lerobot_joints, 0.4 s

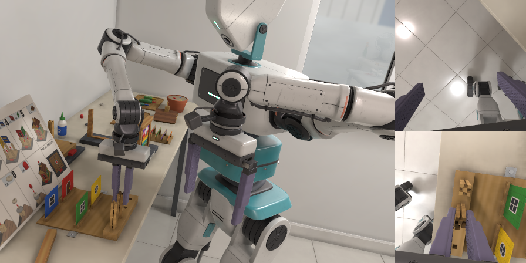R joints 105 12 -116 96 -76 66 33, 427 -23 86, 0 0 -100, 70 -71 0, 18. L joints 139 60 -125 116 -66 89 -123, 380 290 254, 0 0 -100, 14 -99 -1, 128. Torso joints 366. Base. Camera 854 774 675, -60 -71 -37, -80 59 15
{"right_j1.pos": 105.0, "right_j2.pos": 11.9, "right_j3.pos": -116.3, "right_j4.pos": 95.5, "right_j5.pos": -76.2, "right_j6.pos": 66.5, "right_j7.pos": 32.6, "right_grip.pos": 14, "left_j1.pos": 138.9, "left_j2.pos": 60.3, "left_j3.pos": -124.7, "left_j4.pos": 116.4, "left_j5.pos": -66.0, "left_j6.pos": 89.3, "left_j7.pos": -123.2, "left_grip.pos": 100, "t1.pos": 366.2, "forward.pos": 0.0, "left.pos": 0.0, "turn_left.pos": 0.0}

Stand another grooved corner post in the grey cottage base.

{"right_j1.pos": 105.8, "right_j2.pos": 12.2, "right_j3.pos": -115.6, "right_j4.pos": 95.8, "right_j5.pos": -75.4, "right_j6.pos": 67.4, "right_j7.pos": 32.4, "right_grip.pos": 0, "left_j1.pos": 139.0, "left_j2.pos": 60.3, "left_j3.pos": -124.7, "left_j4.pos": 116.4, "left_j5.pos": -66.0, "left_j6.pos": 89.3, "left_j7.pos": -123.2, "left_grip.pos": 100, "t1.pos": 366.3, "forward.pos": 0.0, "left.pos": 0.0, "turn_left.pos": 0.0}
